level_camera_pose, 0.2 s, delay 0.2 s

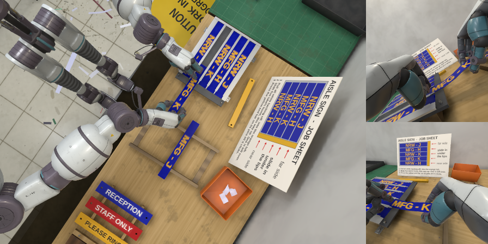R -29 972 134, 31 82 47, 84 0 -54, 15, tips 21 33 153, 23 83 155, 9 54 93. L 44 961 263, 50 80 -34, -67 60 43, 0, tips 30 -54 100, 26 -60 154, 8 -54 93. Base. Camera 1041, 0 100 8, 100 0 0
R493743284531582547584500446015t500500500i500500500m500500500 L511740316550580466433560543000t500500500i500500500m500500500 B500500500

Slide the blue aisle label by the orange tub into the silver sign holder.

R492744285531582548584500446015 L512750317550580466433560543000i500501500
